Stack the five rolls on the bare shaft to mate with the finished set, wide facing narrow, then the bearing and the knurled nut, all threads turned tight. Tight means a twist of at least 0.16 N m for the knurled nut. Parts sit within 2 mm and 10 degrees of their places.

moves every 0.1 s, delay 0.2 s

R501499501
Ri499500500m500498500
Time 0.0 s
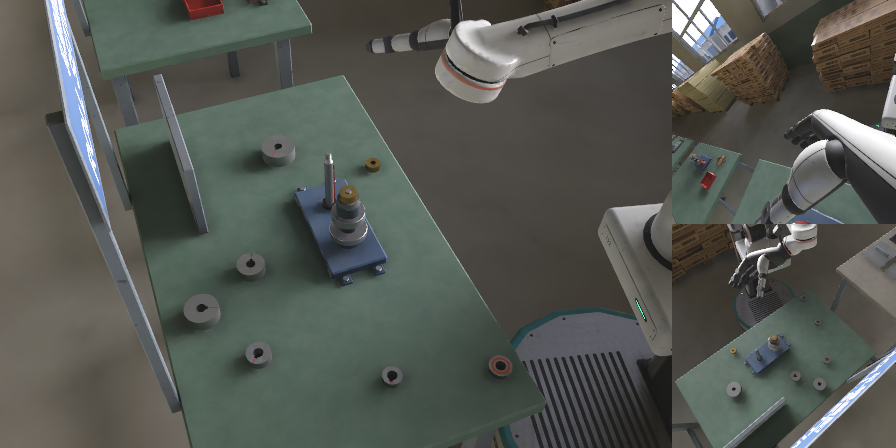C549 R525664488442547566581529551136t521485675i530648677m506649678r482650673l460647646e637616446

Ri497500500m500473498r500485502l500497502
Ri494500500m501437479r501441491l502469509
R501500500i493500499m502422446r502416458l509424494
Rm503443439r503428424l511413455
Rm502476455r501466433l506444432
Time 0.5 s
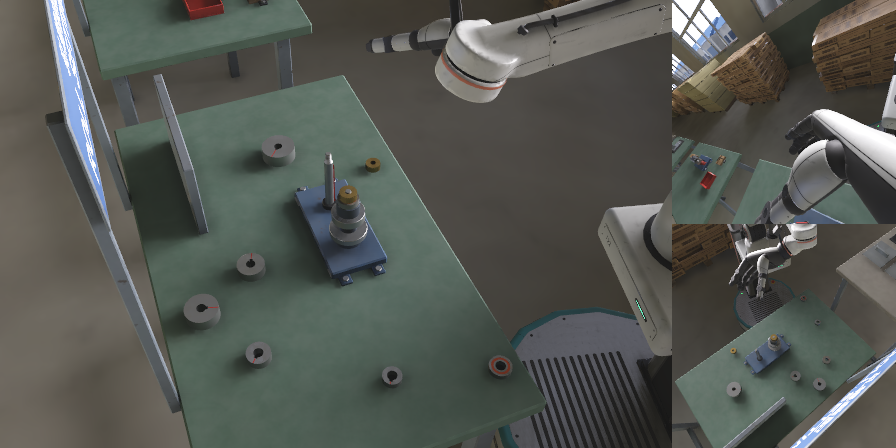C549 R525664488442547566581529551111t521484675i524647677m507586656r483590662l463611655e637616446

Rm501495482r501493464l502483451
Rm500498491r501500491l501500480
Rm500500494r501500497l501502494
B500497502
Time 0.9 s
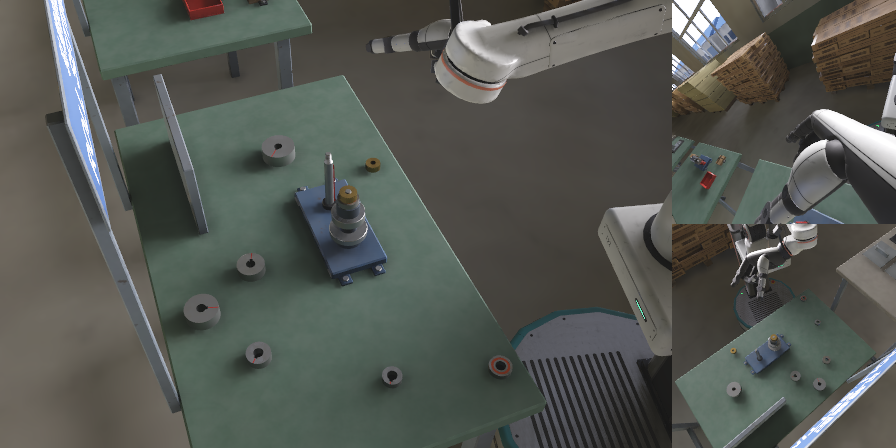C549 R525664488442547566581529551097t521484675i522643678m508562609r486556595l470554590e637616445

Rl500501496 B502488506
B504475512
B505462518
B506453523
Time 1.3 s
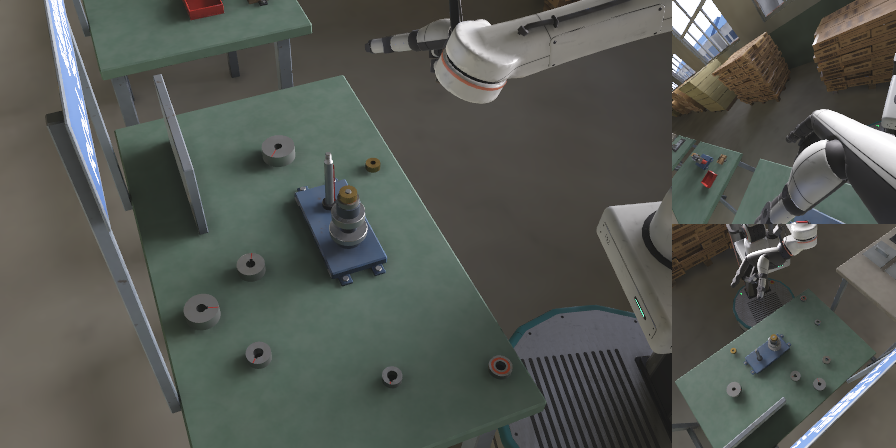C549 R524664490441547565580529552097t521484675i522643678m509562606r486556594l470555585e636616450

B508445528
B510439531
B510436532
B510437532
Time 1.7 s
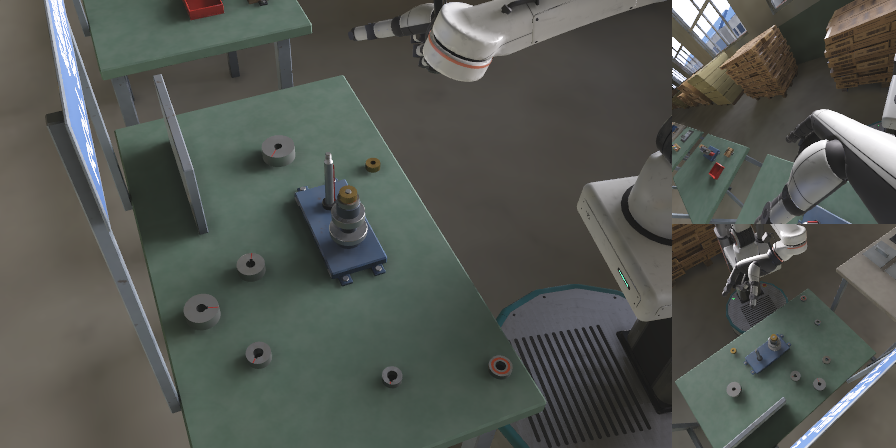C549 R514664503435547559575529559097t521484675i522643678m509562606r486556594l470555585e630616470

B510438531
B509443529
B507449525
R501499500 B506459520
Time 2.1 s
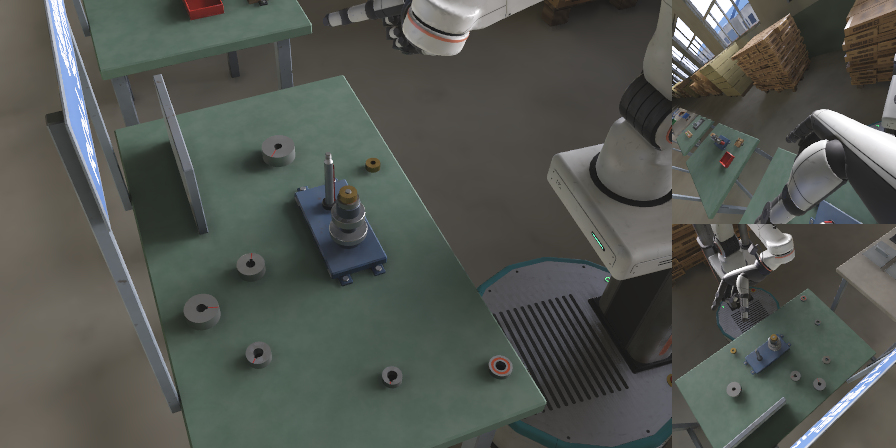C549 R504664513430547554570529565097t521484675i522643678m509562606r486556594l470555585e622616492

B504470515
B502482510
hold
hold
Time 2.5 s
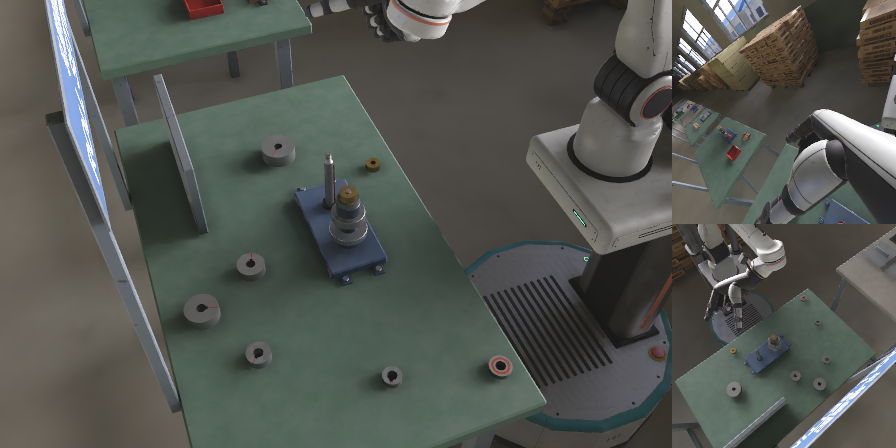C549 R498664519428547550567529568097t521484675i522643678m509562606r486556594l470555585e617616503

hold
hold
hold
R501500501
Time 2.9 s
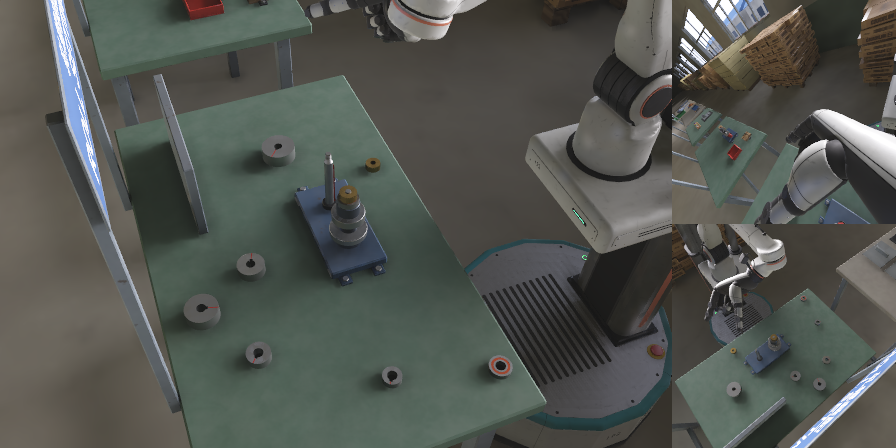C549 R498664518428547550567529568097t521484675i522643678m509562606r486556594l470555585e617616503

R501505501e500506500
R501513501e500514500
R500520501e500520500
R500525500e499522500
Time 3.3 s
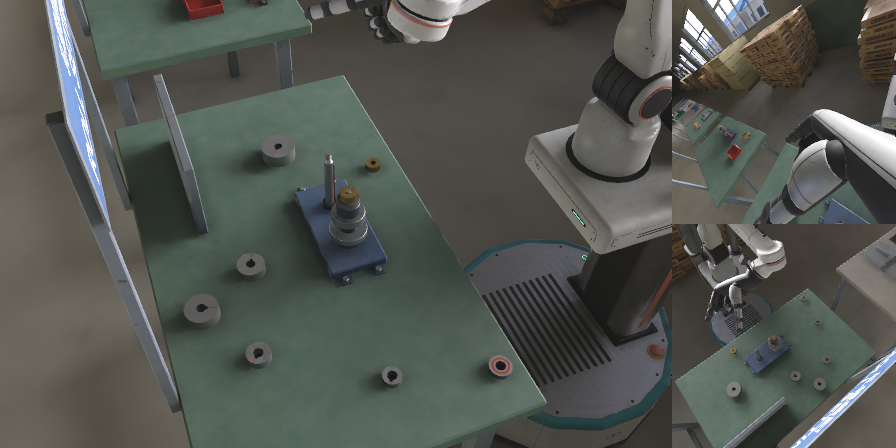C549 R498668518428547550567529568097t521484675i522643678m509562606r486556594l470555585e617619503

R501526500e500522500
R501523500e500522500
R501520501e500521500
R501519501e500520500
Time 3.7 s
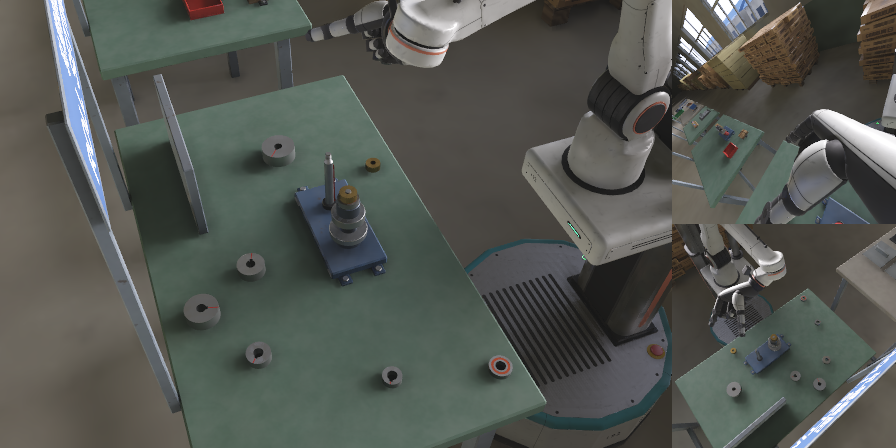C549 R498678518428547551567529568097t521484675i522643678m509562606r486556594l470555585e616629503

R501519501e500520500
R501515501e501520500
Re501515500
R501501501
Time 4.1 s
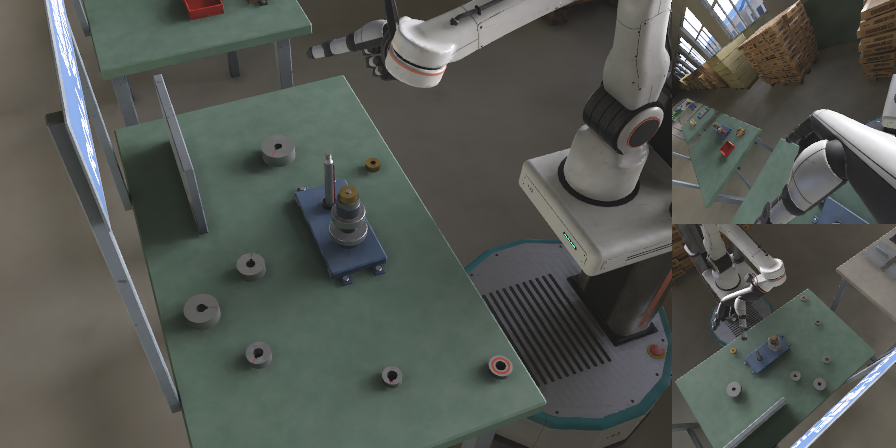C549 R498686518428547551567529568097t521484675i522643678m509562606r486556594l470555585e617637503

hold
hold
hold
R496504495499494499500t500501501i499500500
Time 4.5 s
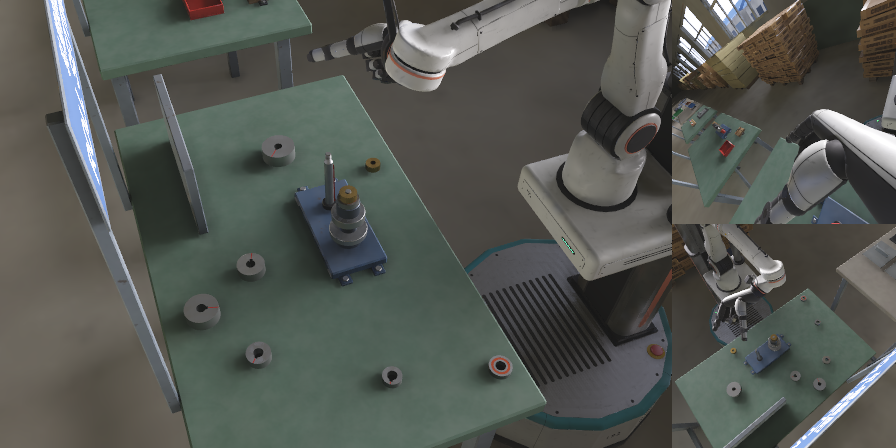C549 R498686518428547550567529568097t521484675i522643678m509562606r486556594l470555585e617639503

R491508490499487498500t500507501i499495500
R488510487499483497500t500511501i500490500
R487511486498482497500t500512501i500489500
R487512485498481496500t500512500i500490499
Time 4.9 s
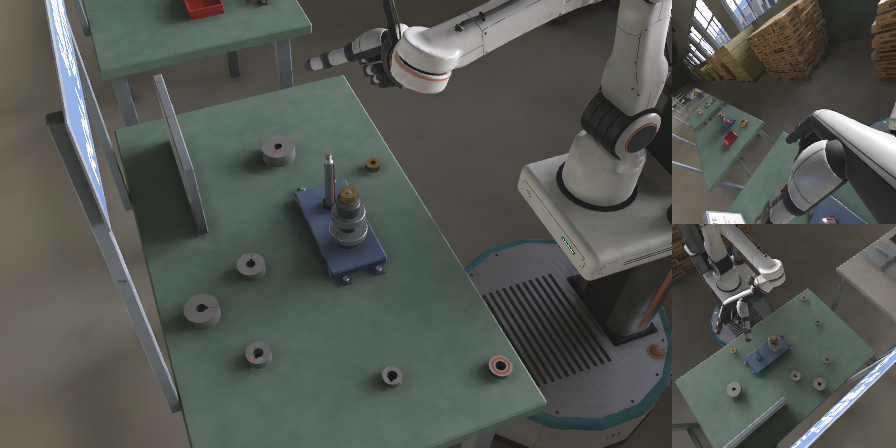C549 R493690513421550536554528579084t522493677i521635678m509562606r486556594l470555585e620638504

R487511485499481496500t500512500i500496500
R486512485499480496500t500505500i500496500
R486512486499481496500t500505500i500497500
R486512486500481496500t500508501i500490501m500500498r500501499l501501499
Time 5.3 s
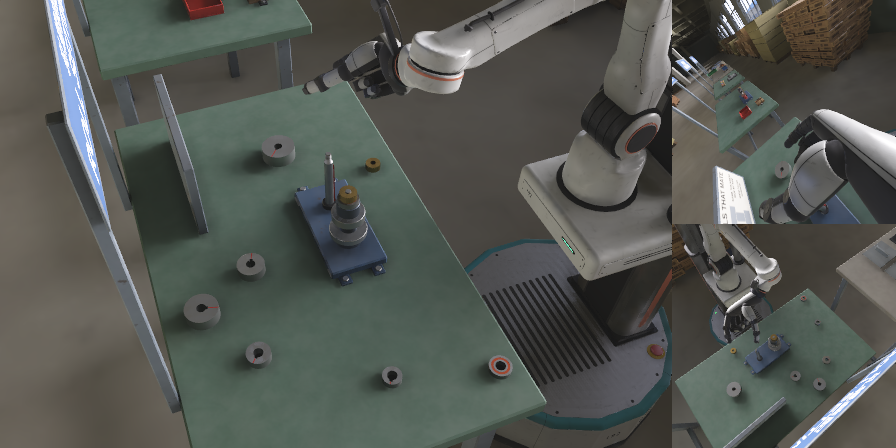C549 R487696505418555513532527591069t522505677i521628678m509562606r486556594l470555585e624638506

R486511486500481496500t500502500i500499500m500500499r500501500l501500500
R486512486500480496500t500508500i500492500m500500499r500501499l500500499
R486512487501481496500t500498499i500504499m500500501r500500501l500500501
R486512486501481497500
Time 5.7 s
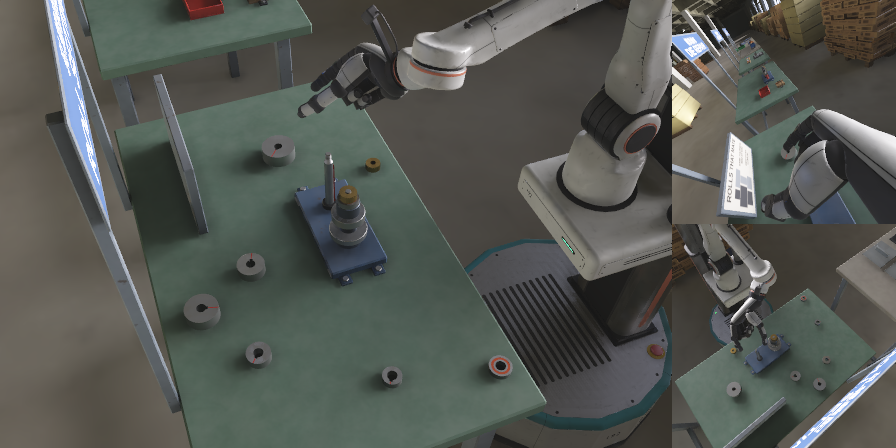C549 R481701499420559493511525596061t522509677i521622678m509562605r486557593l470555585e626637508

R485513486501481497500l501500500
R485513486502481497500t500498500i500502500
R485513486502481497500
R485514486502481497500
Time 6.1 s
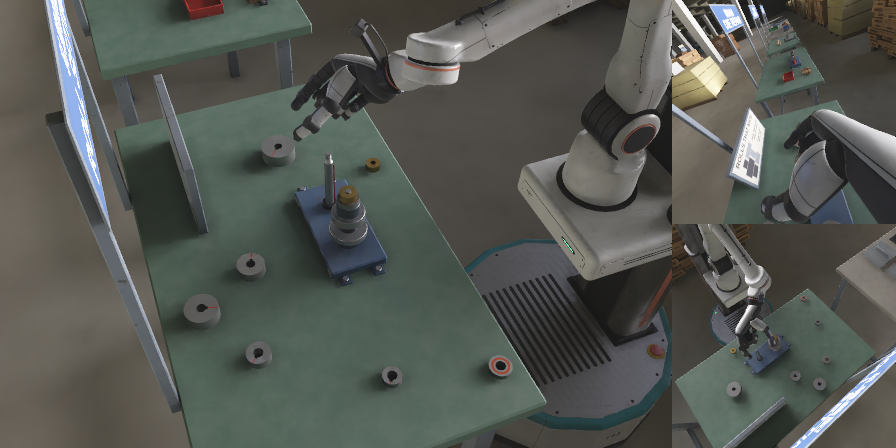C549 R475707491428564474485523596064t521508676i521625678m509562606r486557594l470555585e625637508

R485513487503481498500
R485514487503482498500
R485514487503482498500
R485514486503481498500
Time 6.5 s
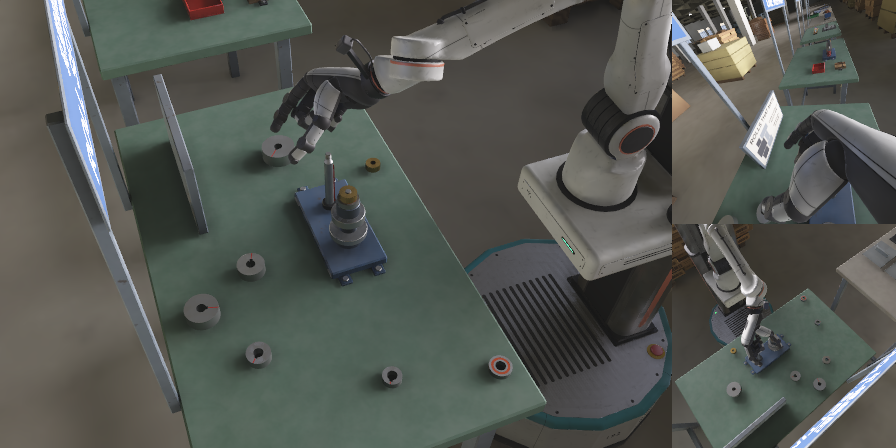C549 R468713484440568458460520590065t521507676i521625678m509562606r486557594l470555585e620638507

R485514486504481499500
R486514487504482499500
R486515487503482499500
R486514487503482500500
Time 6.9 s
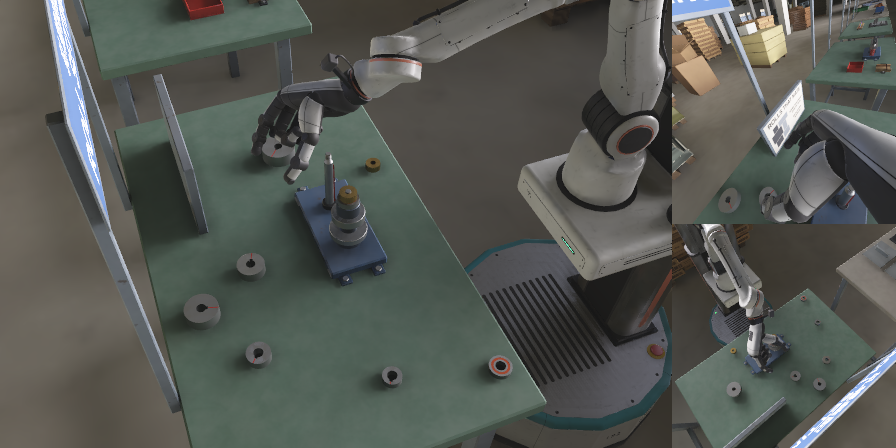C549 R462721476458573446435517574065t521507676i521625678m509562606r486557594l470555585e612640507

R486514488503483501500
R487513488503483501500
R487513488503483501500
R487514487503483501500
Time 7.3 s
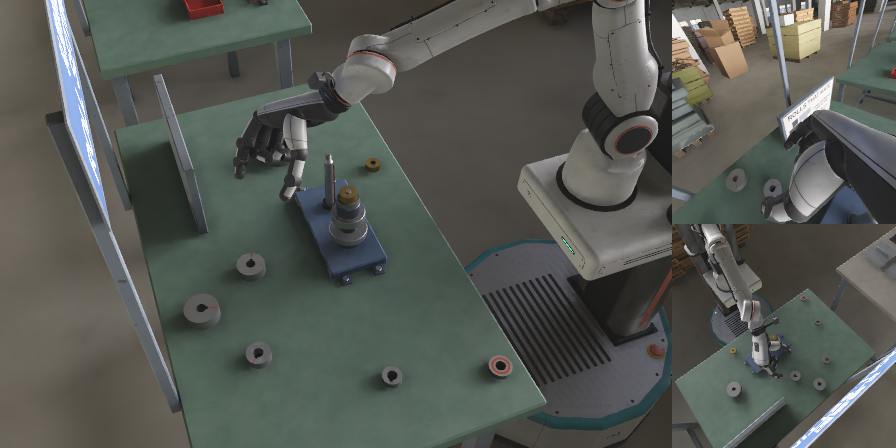C549 R457727471471576441420514559065t521507676i521625678m509562606r486557594l470555585e602643506

R486515486504483502500
R487516487504482502500
R488517488503482502500
R490517490502482503500
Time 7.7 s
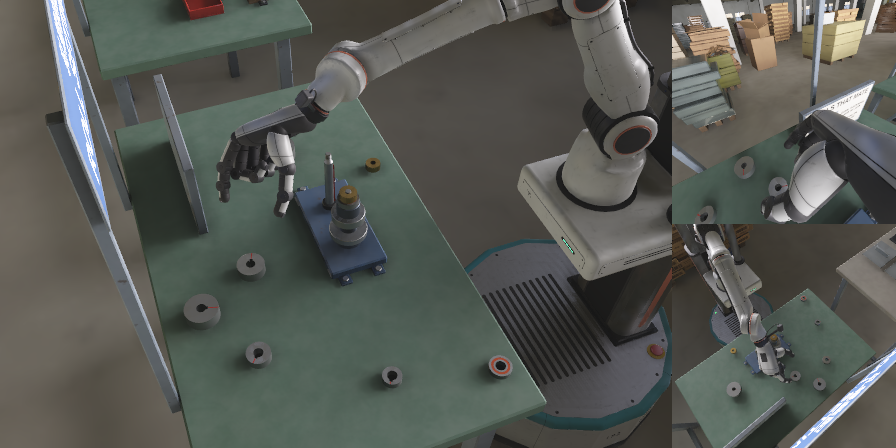C549 R451735465487580441406510533065t521507676i521625678m509562606r486557594l470555585e591648506

R491519491502482503500
R492520493503482503500
R494521495502482503500
R497522496502482504500
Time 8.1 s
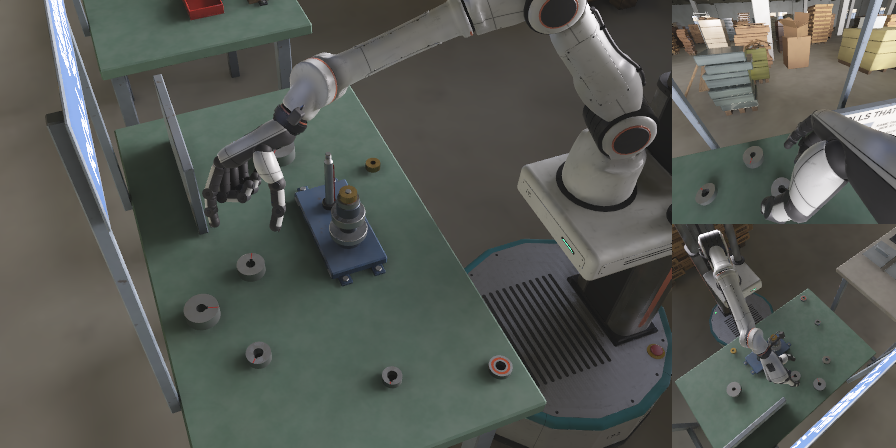C549 R448743461499582443401506510065t521507676i521625678m509562606r486557594l470555585e579655507

R498523498502482504500
R499521499501484503500
R499519500501486503500
R500513500500491502500
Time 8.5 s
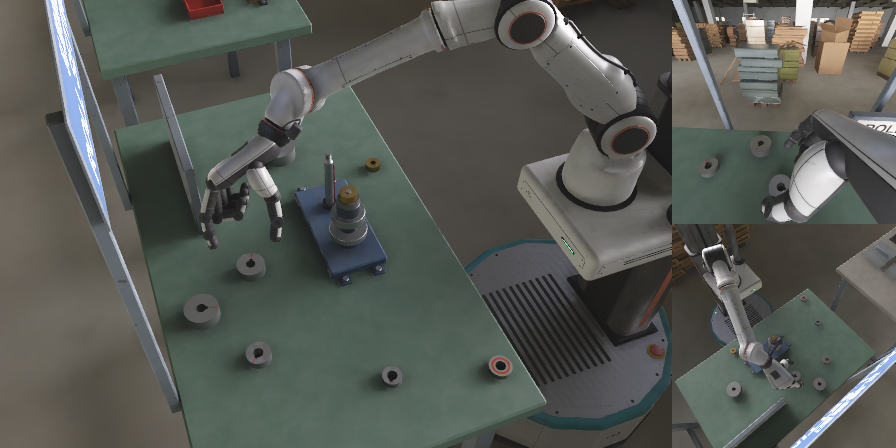C549 R447753460510584447401502484065t521507676i521625678m509562606r486557594l470555585e570664508

R500505501499496501500
R501500501
hold
hold
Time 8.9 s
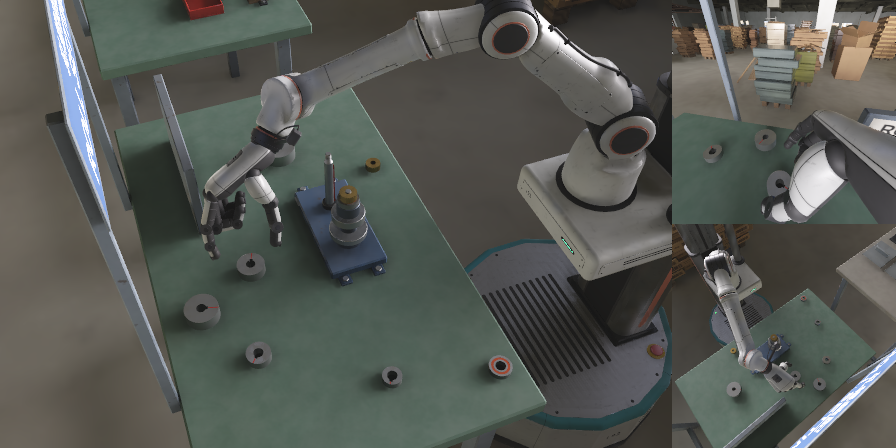C549 R447757460513584448403500475065t521507676i521625678m509562606r486557594l470555585e567667509

hold
hold
R502498500
hold
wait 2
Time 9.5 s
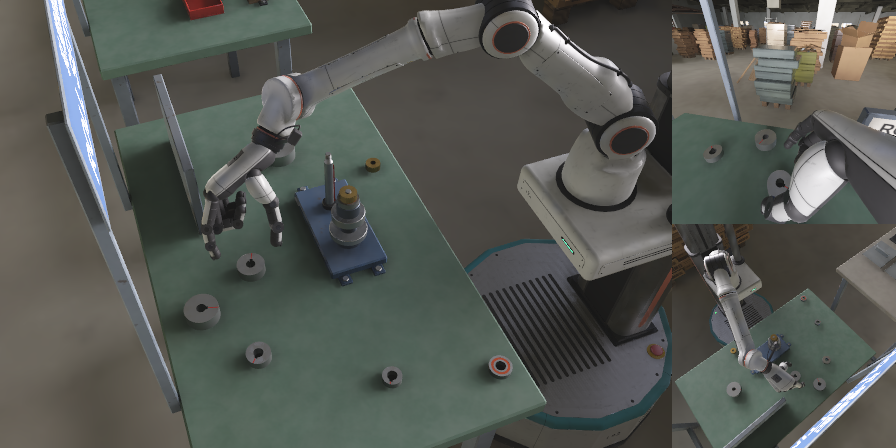C549 R447756460513584448403500476065t521507676i521625678m509562606r486557594l470555585e567667509

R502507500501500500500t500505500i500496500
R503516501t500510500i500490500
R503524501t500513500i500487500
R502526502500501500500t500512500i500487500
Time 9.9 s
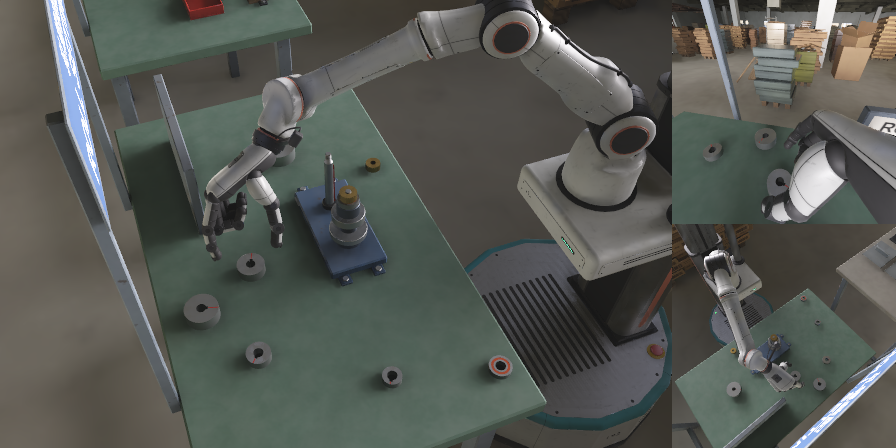C549 R448760460513585449403500475059t522512676i521621678m509562606r486557594l470555585e566668509

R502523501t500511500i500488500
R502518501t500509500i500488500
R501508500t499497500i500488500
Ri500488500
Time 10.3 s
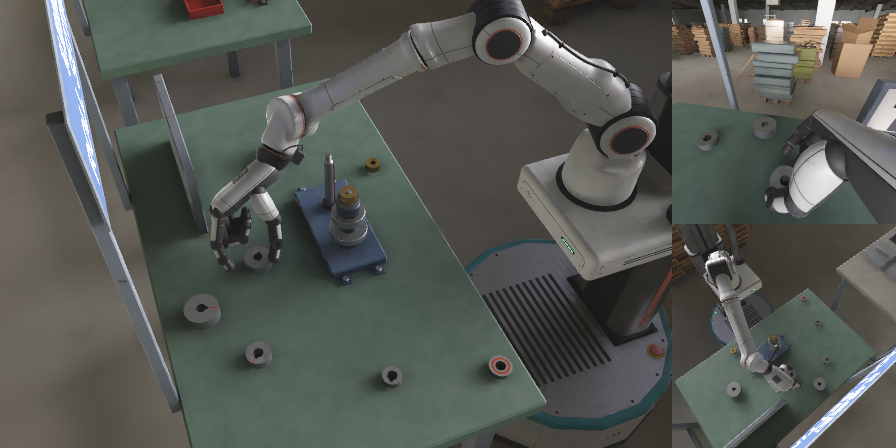C549 R449770461513585449403501476038t523524677i521605678m509562606r486557594l470555585e564671509

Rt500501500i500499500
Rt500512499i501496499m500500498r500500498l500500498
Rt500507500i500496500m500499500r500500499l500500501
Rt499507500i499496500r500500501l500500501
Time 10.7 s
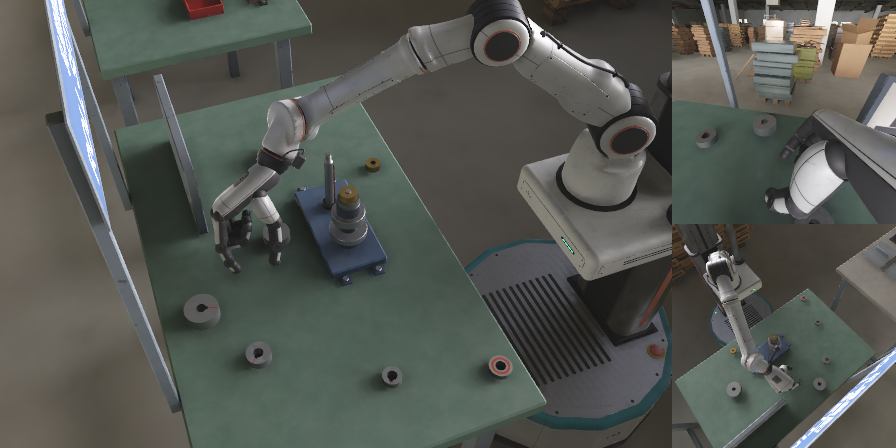C549 R448771461513585449403500476030t522528676i522597678m509562605r486557593l470555584e564671509

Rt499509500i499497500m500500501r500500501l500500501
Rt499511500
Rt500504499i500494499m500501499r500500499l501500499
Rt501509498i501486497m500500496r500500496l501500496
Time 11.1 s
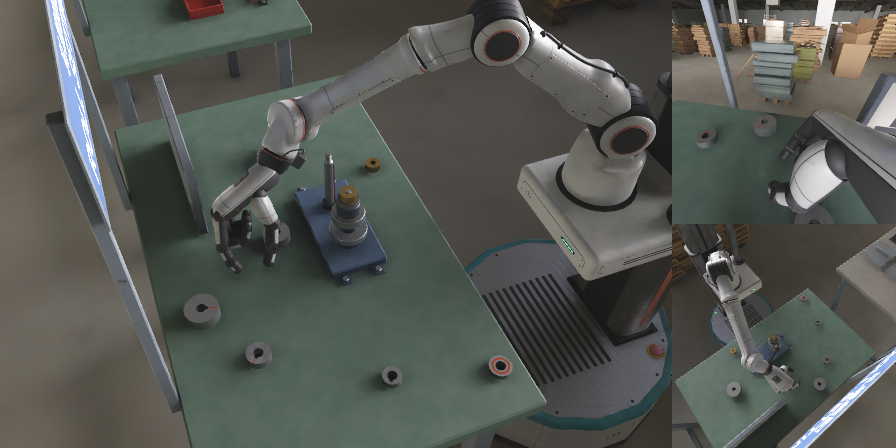C549 R448771461513585449403500476019t521536676i522594678m509561605r486557594l469555585e564671509

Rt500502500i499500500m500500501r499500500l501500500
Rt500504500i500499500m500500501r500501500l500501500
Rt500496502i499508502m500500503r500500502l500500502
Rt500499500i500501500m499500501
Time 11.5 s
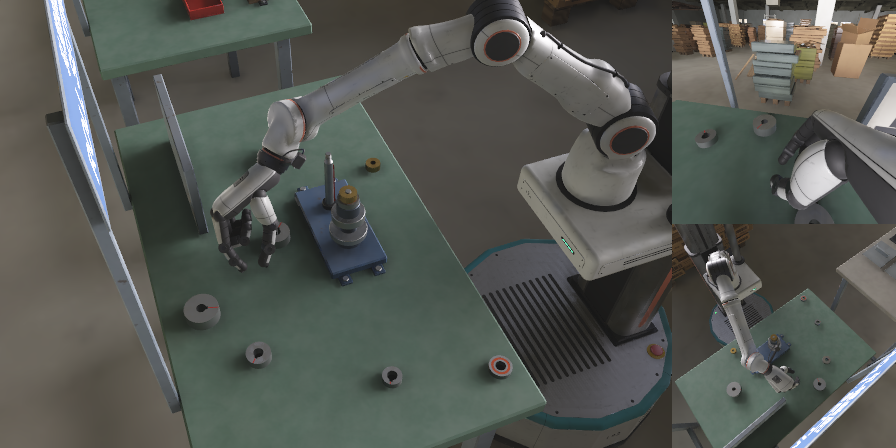C549 R448771461513585449403500476012t521542676i522589677m509562605r486557593l470556584e564671509

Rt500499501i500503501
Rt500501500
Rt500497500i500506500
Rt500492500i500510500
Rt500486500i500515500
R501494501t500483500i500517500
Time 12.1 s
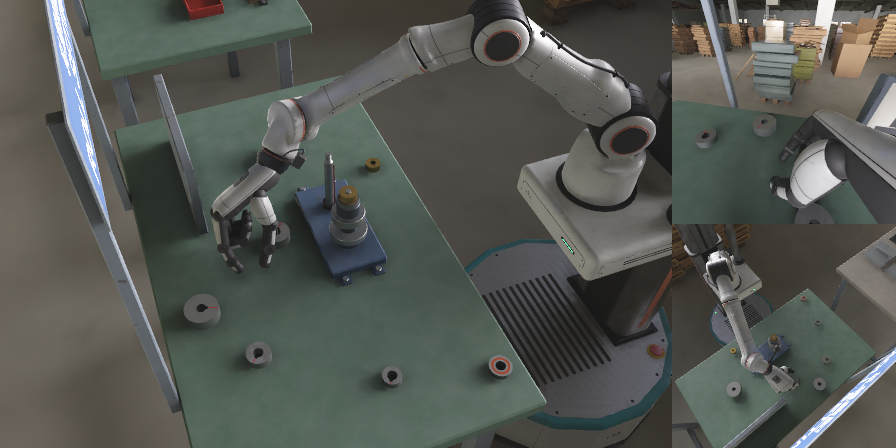C549 R448771461513585449403500476020t521537676i522595678m508562606r486557593l470555584e564671509

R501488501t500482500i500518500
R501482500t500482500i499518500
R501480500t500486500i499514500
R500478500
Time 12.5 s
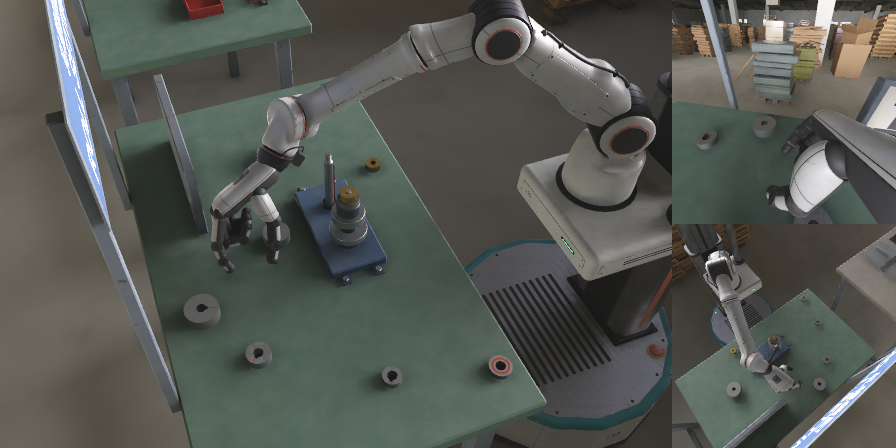C549 R448767461513585449403500476052t521516677i522618678m508562606r486557593l470555584e565669509

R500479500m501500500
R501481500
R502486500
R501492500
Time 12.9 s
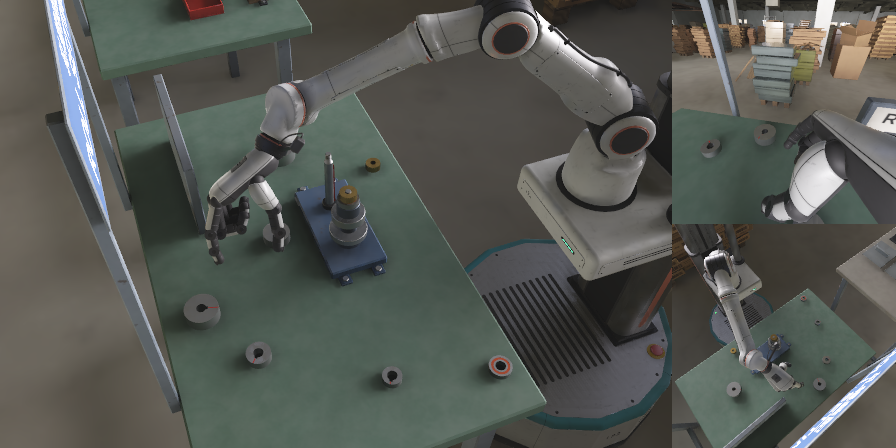C549 R448758461513585449403500476064t521508677i522625678m509562606r486557593l470555584e567666509

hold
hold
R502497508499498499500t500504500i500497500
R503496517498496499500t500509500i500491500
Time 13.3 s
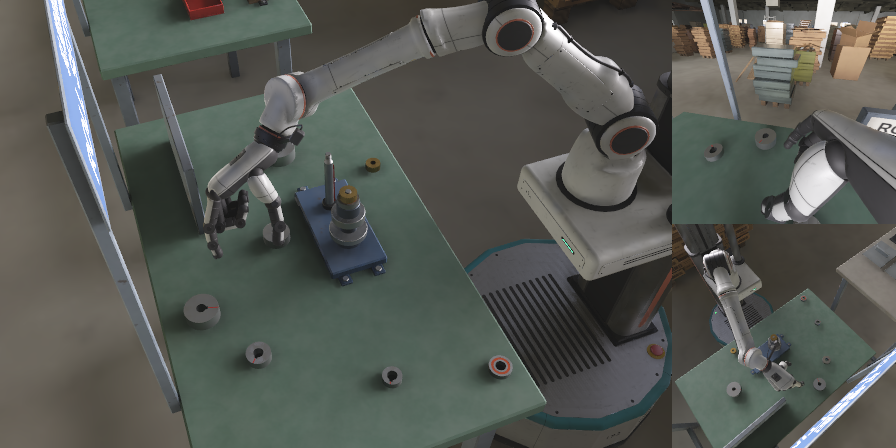C549 R448756461513585449403501476064t521508677i522625678m509562606r486557593l470555584e568666509

R503495528497494499500t500512500i500488500
R504496534496492499500t500503500i500497500m500500499
R505499541495490498500t500509500i500492500m500500497r500501498l500501498
R505501544494490497500t500502500i500497500m499500500r500500501l501500500
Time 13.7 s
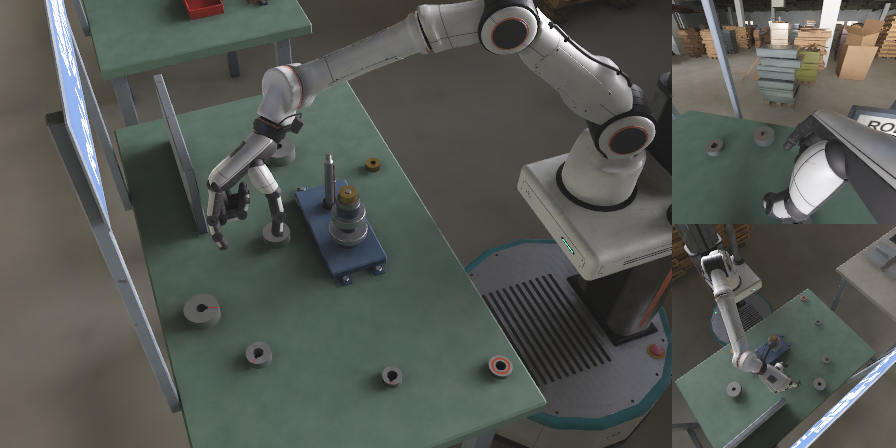C549 R450755469517583447405501470050t521517677i522616678m509562606r486557593l470555584e566669515

R505503541495490497500t500504500i500495500m499500500r499500500
R505504536495491498500t501511499i501488499m500500497r500500497l501500498
R504504527496493498500t500499500i500501500m501500501r500500501l500500501
R503503517498496498500t500498500r500500501l500500501
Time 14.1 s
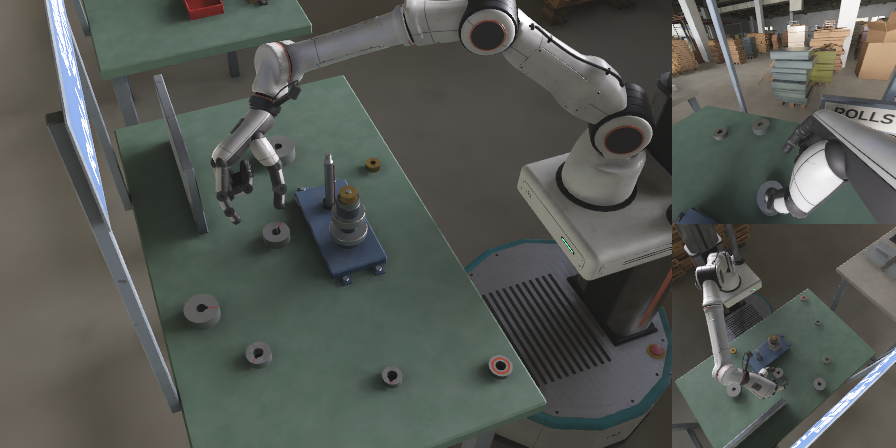C549 R452756488528578445411500455041t521523677i522609678m508562604r486557593l470556584e560678525

R502501508i499507500m500500503
hold
R501499500500499500500
hold
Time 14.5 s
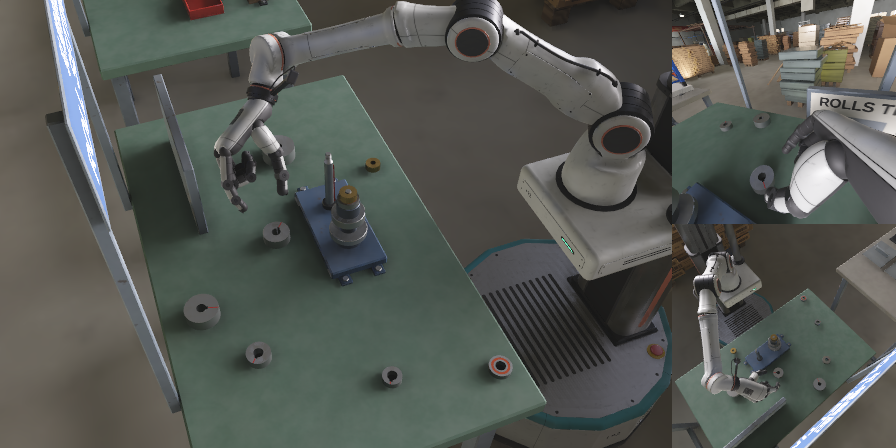C549 R453757493531577444412501452045t521521677i521612678m509562606r486557594l470556585e558682528

hold
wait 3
R501498499
hold
hold
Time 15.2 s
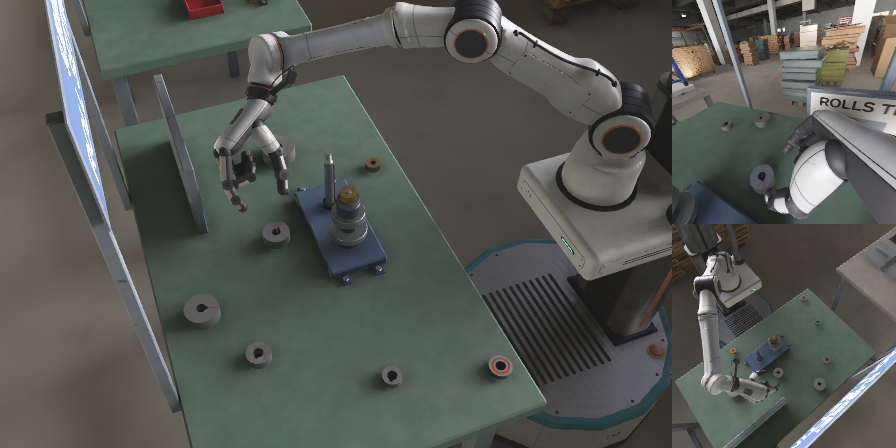C549 R453757493532577444413501451045t521521677i521612678m509562606r486557594l470556585e558683528

hold
R504505495
R506512491
R508518486
R510519483
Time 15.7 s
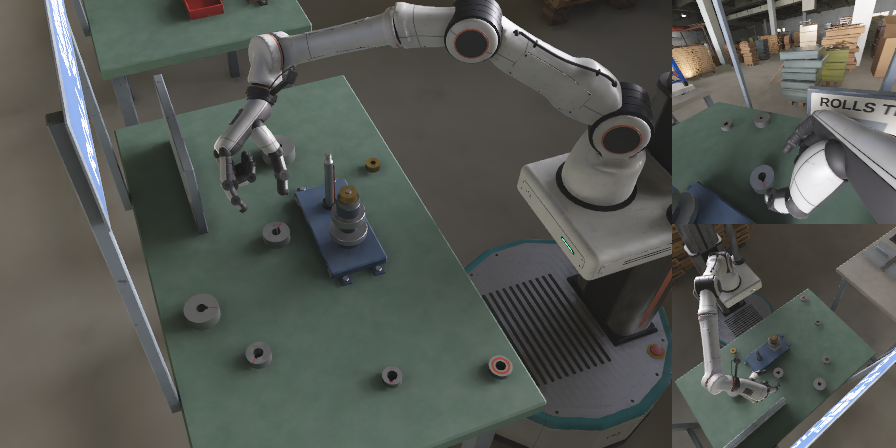C549 R454758491532577444413501451045t521521677i521612678m509562606r486557594l470556585e558682527

R511520482
R510518484
R509515487
R507510490
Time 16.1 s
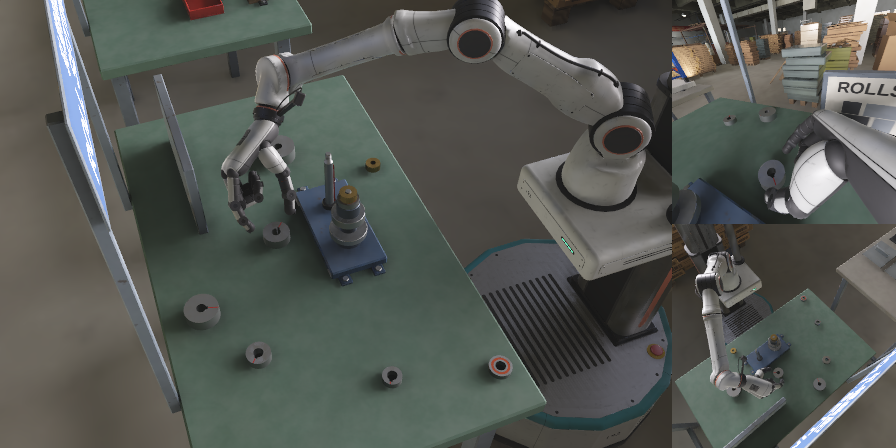C549 R458767484532577444413501451045t521521677i521612678m509562606r486557594l470556585e558680524

R504505495
hold
hold
hold
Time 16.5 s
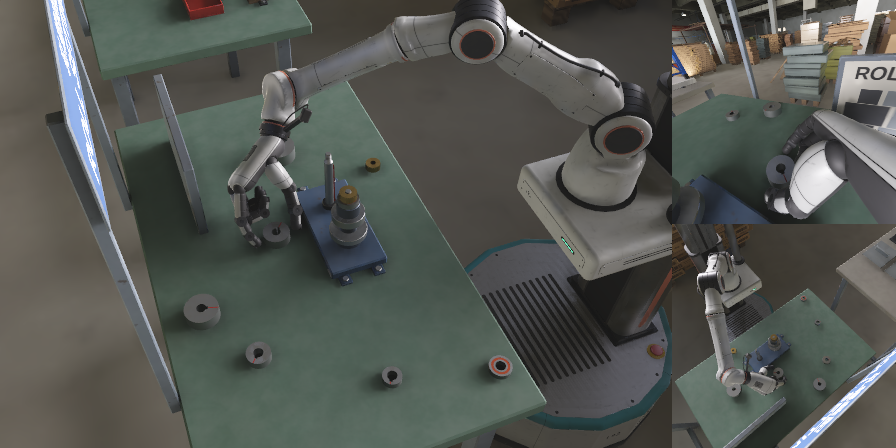C549 R460771481532577444413501451045t521521677i521612678m509562606r486557594l470556585e558680523

hold
Rt500505500i500498500
Rt500511500i500492500
Rt500514500i500488500
Rt500512500i500489500
Rt500498500i500489500
